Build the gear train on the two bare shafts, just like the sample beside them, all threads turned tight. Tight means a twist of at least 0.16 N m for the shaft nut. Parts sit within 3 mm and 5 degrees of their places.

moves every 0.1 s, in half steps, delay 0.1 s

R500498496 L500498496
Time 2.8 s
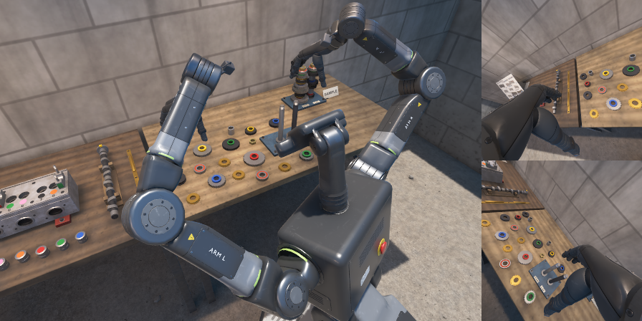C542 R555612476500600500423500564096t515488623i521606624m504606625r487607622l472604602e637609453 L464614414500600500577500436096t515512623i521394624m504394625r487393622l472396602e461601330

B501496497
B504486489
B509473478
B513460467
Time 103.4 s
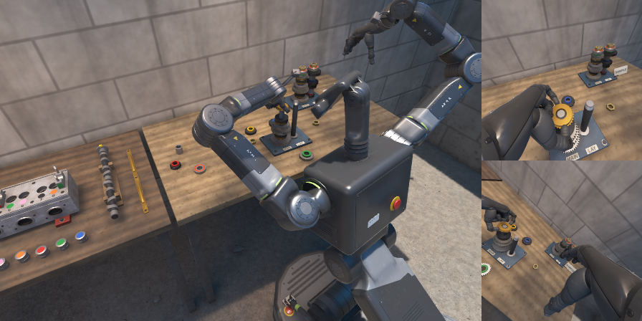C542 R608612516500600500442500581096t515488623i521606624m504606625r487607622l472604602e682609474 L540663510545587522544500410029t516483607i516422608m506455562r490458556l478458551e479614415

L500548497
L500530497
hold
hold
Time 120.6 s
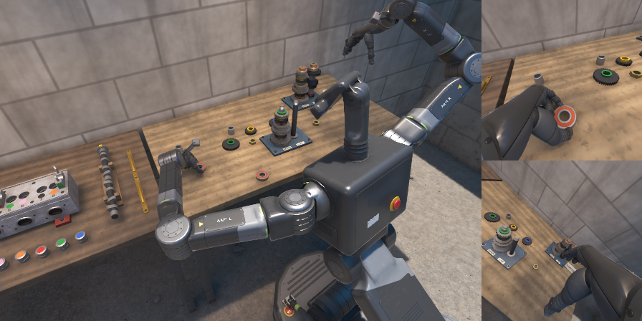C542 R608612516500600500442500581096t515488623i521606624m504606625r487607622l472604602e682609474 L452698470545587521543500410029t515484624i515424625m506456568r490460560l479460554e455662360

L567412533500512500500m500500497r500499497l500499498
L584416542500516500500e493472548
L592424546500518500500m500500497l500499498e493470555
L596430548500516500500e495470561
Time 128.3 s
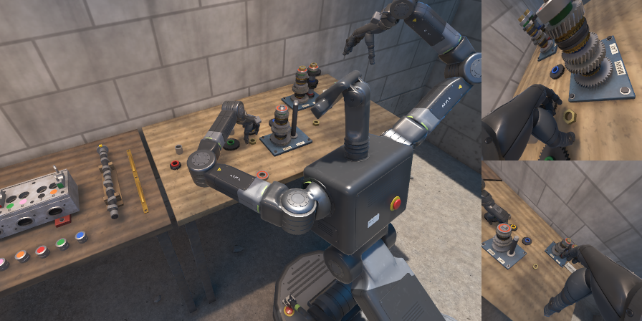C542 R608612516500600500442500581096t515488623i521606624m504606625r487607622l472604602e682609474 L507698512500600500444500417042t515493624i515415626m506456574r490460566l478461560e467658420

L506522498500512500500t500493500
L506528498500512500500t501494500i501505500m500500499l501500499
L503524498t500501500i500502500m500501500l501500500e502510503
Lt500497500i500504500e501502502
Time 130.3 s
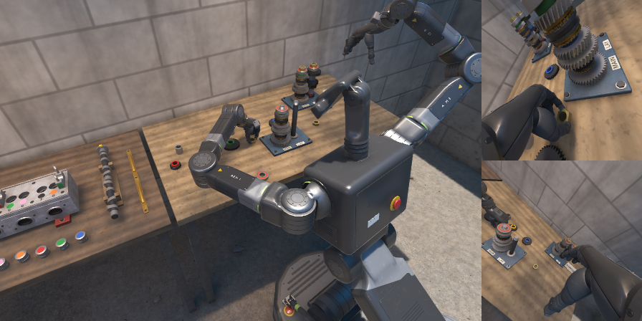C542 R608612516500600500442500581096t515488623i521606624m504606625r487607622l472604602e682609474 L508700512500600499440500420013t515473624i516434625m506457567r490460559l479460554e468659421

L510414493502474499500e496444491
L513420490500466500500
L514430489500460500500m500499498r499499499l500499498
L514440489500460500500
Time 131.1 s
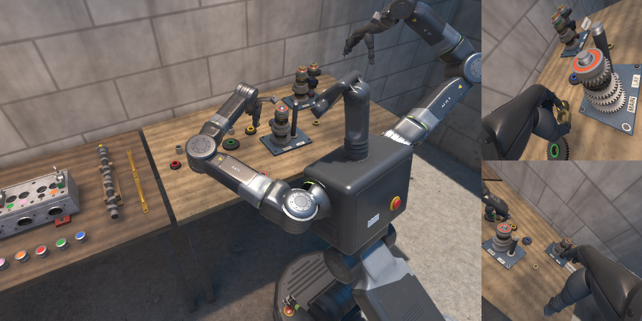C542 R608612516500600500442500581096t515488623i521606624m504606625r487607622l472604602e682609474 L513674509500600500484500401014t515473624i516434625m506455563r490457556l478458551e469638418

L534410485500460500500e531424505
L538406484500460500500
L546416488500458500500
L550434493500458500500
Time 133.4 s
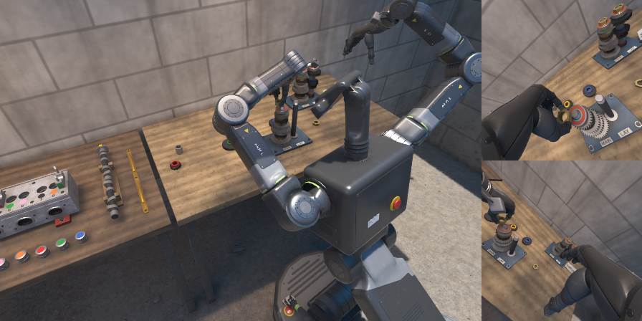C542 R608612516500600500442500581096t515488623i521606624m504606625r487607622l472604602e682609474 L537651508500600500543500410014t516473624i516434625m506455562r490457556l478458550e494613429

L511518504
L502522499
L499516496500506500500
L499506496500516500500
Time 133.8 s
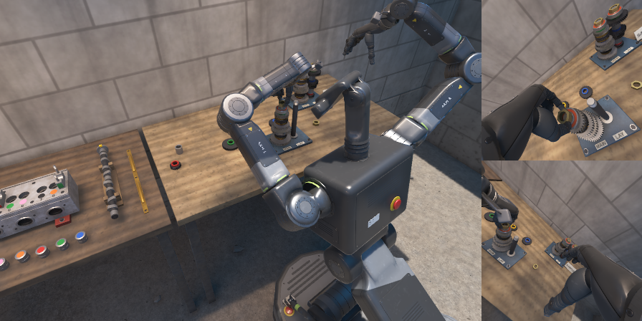C542 R608612516500600500442500581096t515488623i521606624m504606625r487607622l472604602e682609474 L539654510500600500543500410014t516473624i516433625m506455562r490457556l478458550e494615430

L502498496500544500500
L501498494500572500500
L501498494502592499500e445550486
L501498494502592499500
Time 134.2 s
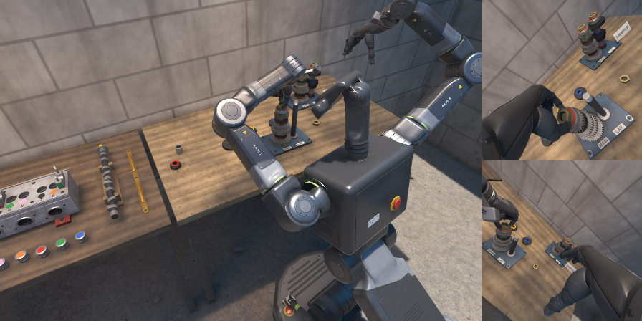C542 R608612516500600500442500581096t515488623i521606624m504606625r487607622l472604602e682609474 L539655509500600499511499401014t516472624i516433625m506455562r490457556l478458550e486621429

L501498494502564499500
hold
hold
hold
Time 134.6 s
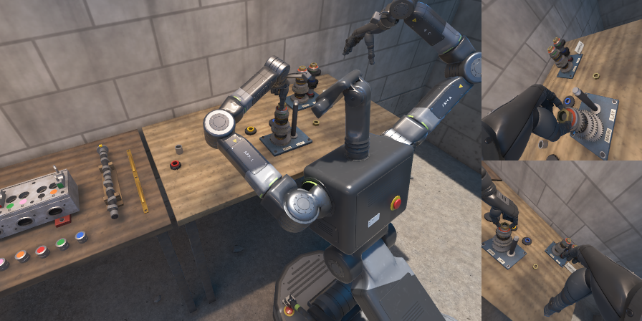C542 R608612516500600500442500581096t515488623i521606624m504606625r487607622l472604602e682609474 L539655509500600500475500403014t516472624i516433625m506455562r490457556l478458550e482626428

hold
Lt501491498i501510498
Lt501500500i500501500
Lt500501500i500499500
Lt500502500i500499500
Lt500502500i500499500
Lt500503500i500498500
Lt500509500i500491500m500501504r500502504l500501503
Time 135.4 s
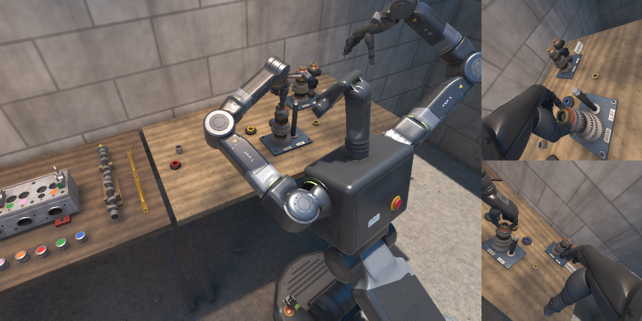C542 R608612516500600500442500581096t515488623i521606624m504606625r487607622l472604602e682609474 L540655509500600500475500403018t516475624i516430625m506455562r490457556l478458550e482626428

Lt500514500i500486500m500502507r500501504
Lt500515500i500486500m500501508r500502507l501502506
Lt499510500m500500506l500501503
Li499497500m500500505r500500503
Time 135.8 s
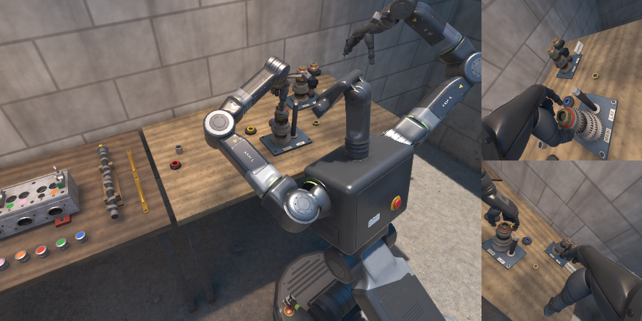C542 R608612516500600500442500581096t515488623i521606624m504606625r487607622l472604602e682609474 L540655509500600500475500403041t515491624i516414626m506456571r490459563l478460556e482626428

Lr500500502l500500502
Lr500500502
hold
L497500492507500500500r500500502l501500502
L492506483519500496500
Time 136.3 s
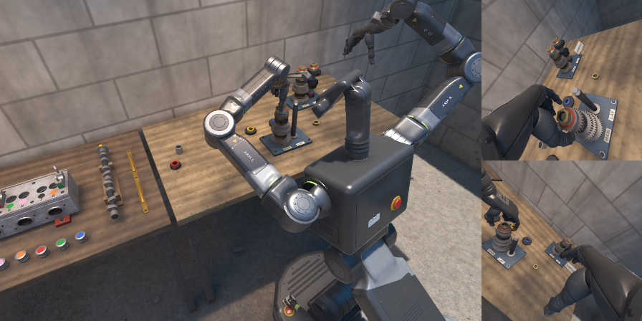C542 R608612516500600500442500581096t515488623i521606624m504606625r487607622l472604602e682609474 L540655509500600500475500403043t515493624i515414626m506457574r490459565l478460558e482626428

L489512471530500493500
L487512462536500491500
L497508460530500493500
L516504461
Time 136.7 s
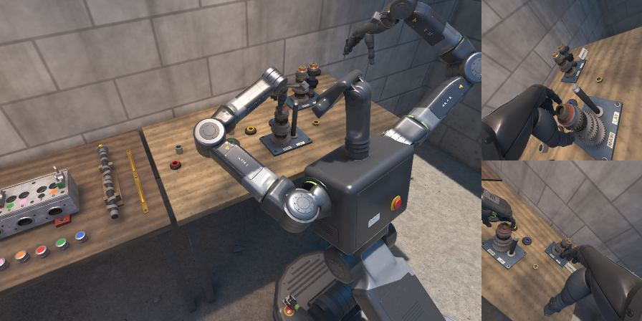C542 R608612516500600500442500581096t515488623i521606624m504606625r487607622l472604602e682609474 L538657505505598519476520405043t515493624i515413626m506457574r490459566l479460559e472632419

L523500460e490494483
L514496455500502500500i501508500e489492478
L488498457i501510500e482498469
L466496468i500511500
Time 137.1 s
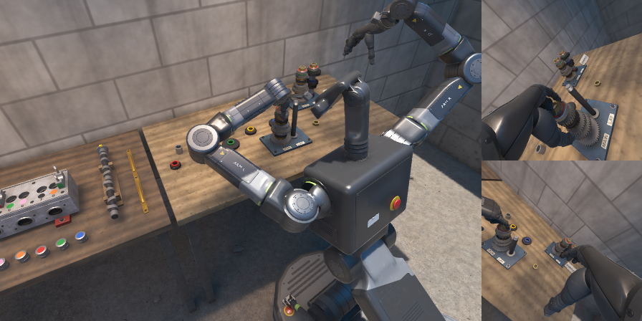C542 R609612517500600499442500581096t515488623i521606624m504606625r487607622l472604602e682609474 L541658498506597523475524406045t515493624i516409625m506457574r490459566l479460559e469631414

L453500487i499508500
L454500512
L470500530i498499500
L491498539i499496500
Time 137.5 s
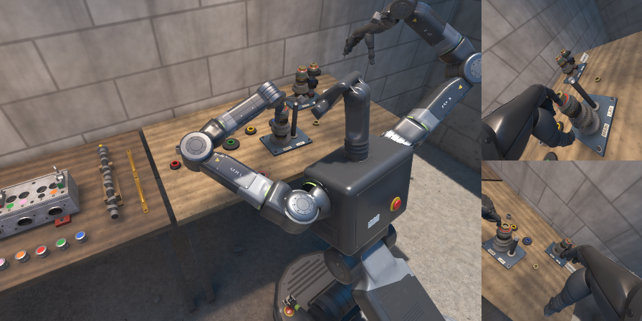C542 R608612516500600500442500581096t515488623i521606624m504606625r487607622l472604602e682609474 L533658497506597523476524406040t515493624i515420625m506457574r490459566l479460559e466633411

L513498535i499492501
L533498528i500489501
L547498510i501489500
L552498486i503493500
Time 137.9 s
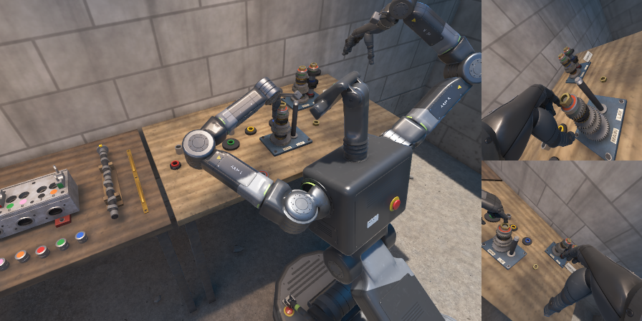C542 R607612516500600500442500581096t515488623i521606624m504606625r487607622l472604602e682609474 L534658503506597523477524406043t515492624i512412625m506457574r490459566l479460559e470633417

L538496464i504500500
L514498452i503505501e492488479
L488498457i502507501
L467498470i500509501
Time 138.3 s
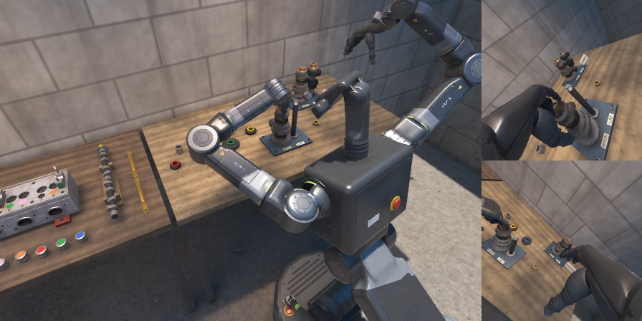C542 R609612516500600500442500581096t515488623i521606624m504606625r487607622l472604602e682609474 L541658498506597523476524406047t515493624i517406625m506457574r490459566l479460559e469631414

L456500488i499509500
L453500510i497507500
L464500529
L487500542i498497500
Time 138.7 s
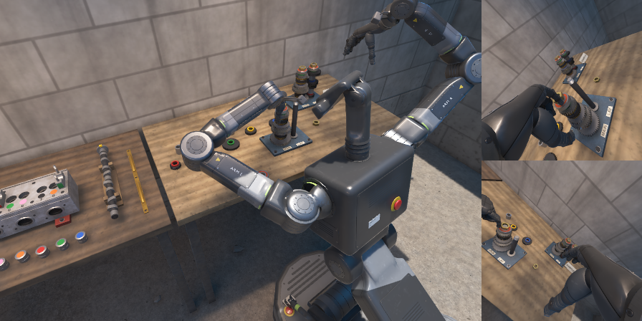C542 R608612516500600500442500581096t515488623i521606624m504606625r487607622l472604602e682609474 L533658497506597523475524406040t515493624i517420626m506457574r490459566l479460559e466633411

L511500539i497494499
L534500529i498490500
L547500510i500488500
L555498487i501490500
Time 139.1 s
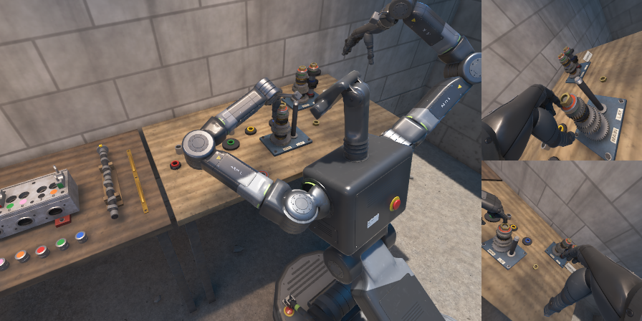C542 R607612516500600500442500581096t515488623i521606624m504606625r487607622l472604602e682609474 L534658503506597523477524406042t515492624i512415625m506457574r490459566l479460559e470633417

L541496465i503499500
L517496452i503504501e491492482
L487496455i502507501e480498467
L466498468i501509501e477502462
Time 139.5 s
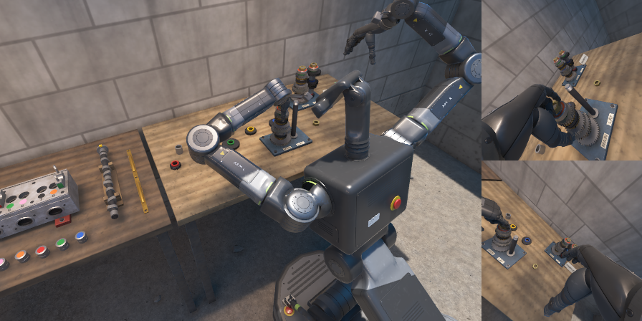C542 R609612516500600500442500581096t515488623i521606624m504606625r487607622l472604602e682609474 L541658499506597523476524406047t515493624i515405625m506457574r490459566l479460559e470632416

L456498488i499509500
L453500510i497507500
L466500531
L487500542i498498500
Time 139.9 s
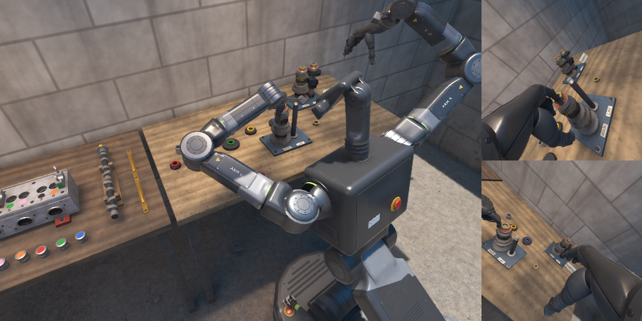C542 R608612516500600500442500581096t515488623i521606624m504606625r487607622l472604602e682609474 L533658496506597523475524406040t515493624i517420625m506457574r490459566l479460559e466633411

L511500539i498494500
L534500529i499490500
L547498510i500488500
L555496487i502490500
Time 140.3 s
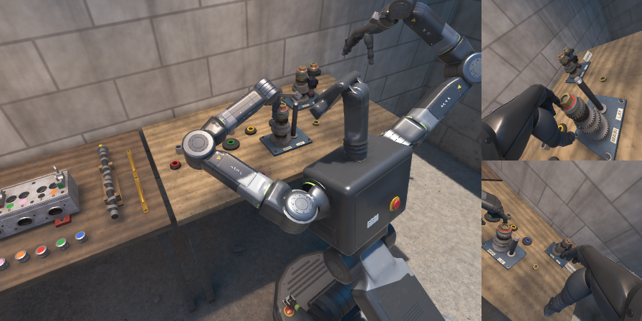C542 R607612516500600500442500581096t515488623i521606624m504606625r487607622l472604602e682609474 L534659503506597523477524406042t515492624i512415625m506457574r490459566l479460559e470633417

L541496465
L515496454i503504501
L487498455i502507501
L466498468i501509501e477502462
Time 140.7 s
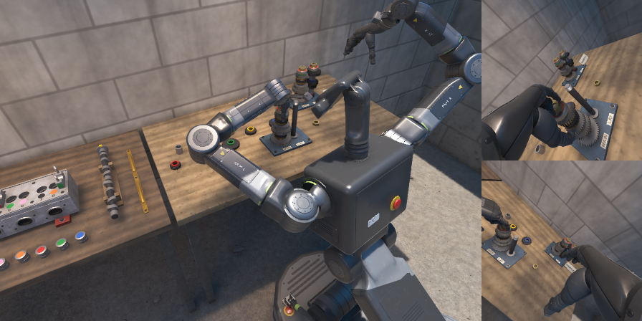C542 R609612516500600500442500581096t515488623i521606624m504606625r487607622l472604602e682609474 L541658498506597523476524406047t515493624i516406625m506457574r490459566l479460559e469632415

L456498488i499509500
L453498510i497507500
L466500531i496501500
L488500541i497497500
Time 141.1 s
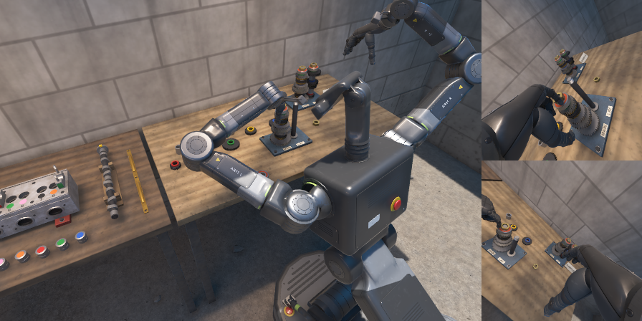C542 R608612516500600500442500581096t515488623i521606624m504606625r487607622l472604602e682609474 L533658497506597523475524406040t515493624i517420625m506457574r490459566l479460559e466633411

L511500539i498493500
L533498528i499490500
L541494525494500502500i500488500
L539486526481502504500i502491500
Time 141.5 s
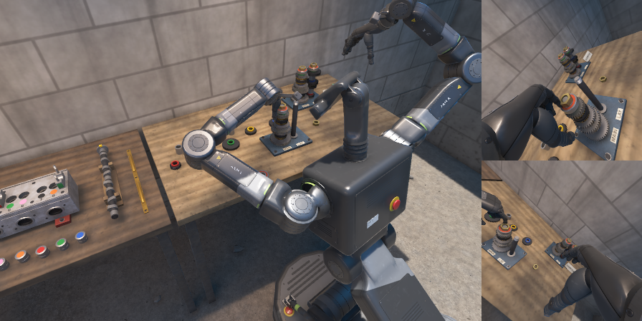C542 R607612516500600500442500581096t515488623i521606624m504606625r487607622l472604602e682609474 L534658503506597523477524406042t515492624i512414625m506457574r490459566l479460559e470633417

L526482528470502507500i503498500
L511486529464502509500i502501500
L504492522473502508500i500503500
L500496510485500504500i500503500
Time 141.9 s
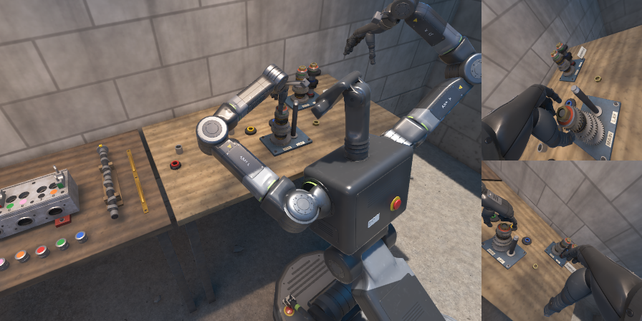C542 R609612516500600500442500581096t515488623i521606624m504606625r487607622l472604602e682609474 L539656509501600504475504403044t515493624i515411625m506457574r490459566l479460559e481628427

hold
Li500501500
hold
hold
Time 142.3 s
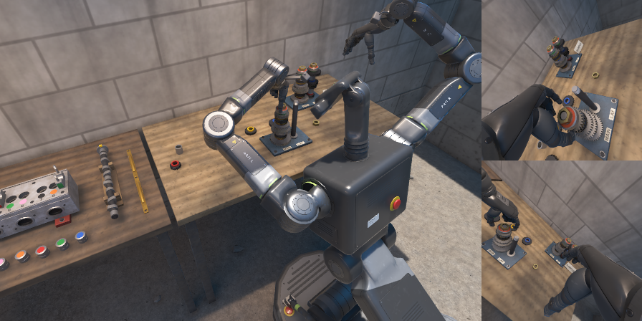C542 R608612516500600500442500581096t515488623i521606624m504606625r487607622l472604602e682609474 L539656509500600500475500403043t515493624i515413625m506457574r490459566l479460559e482627428

hold
hold
L498498497
hold
hold
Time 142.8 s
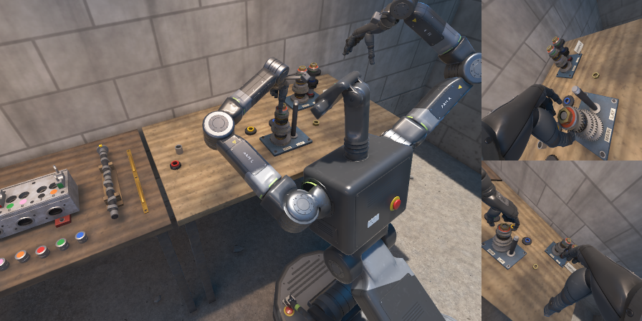C542 R608612516500600500442500581096t515488623i521606624m504606625r487607622l472604602e682609474 L539656509500600500475500403043t515493624i515413625m506457574r490459566l479460559e481627428

hold
L500498497500484500500t500498500i500503500e509482498
L502498496500466500500t500492500i500506500
L502496496500438500500t500490500
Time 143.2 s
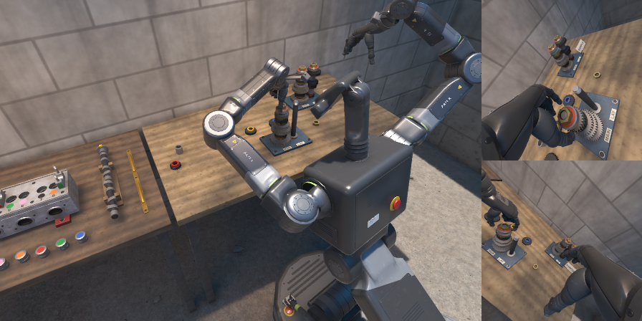C542 R608612516500600500442500581096t515488623i521606624m504606625r487607622l472604602e682609474 L539656509500600500485500401039t515490624i515416625m506457574r490459566l479460559e483624427

L502498496498416501500t500496500i500505500
L500498497500402500500t500498500i500505500e566442518
L500498497501404502500t500501500i500502500
L499496498501436502500t501492499i501508499m500500499r500500498l500500499
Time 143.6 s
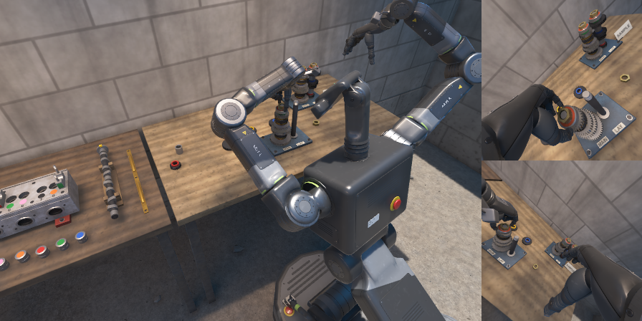C542 R608612516500600500442500581096t515488623i521606624m504606625r487607622l472604602e682609474 L539656509500600500542500409031t515485624i515422625m506457574r490459566l479460559e493615430

Lt500501500i500501500m500500501r500501500l500501500
L498498497500494500500t501493499i501508499m500500499r500500499l500500499
Lt500501501i500498501m500500501r500500501l500500501
Lt500501500
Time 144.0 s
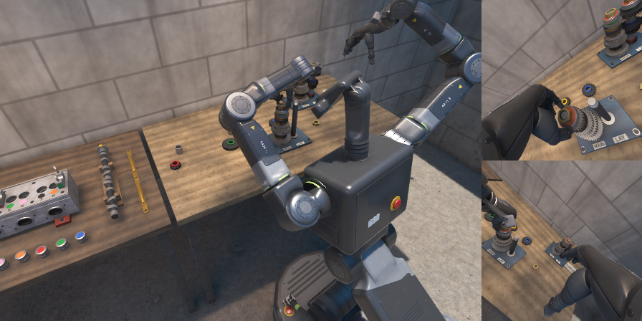C542 R608612516500600500442500581096t515488623i521606624m504606625r487607622l472604602e682609474 L539656509500600500553500415024t515480624i516428625m506457574r490460566l479461559e496613431

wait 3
L500496497
hold
hold
L500498497
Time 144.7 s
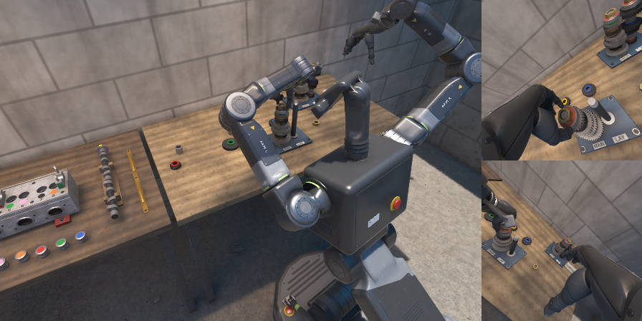C542 R608612516500600500442500581096t515488623i521606624m504606625r487607622l472604602e682609474 L539656509500600500553500415028t515483624i515424626m506457574r490460566l479461560e496613431

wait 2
Lt500494500i500506499
Lt500489501i500512500
Lt500488500i500512500
Lt500499500i500502500
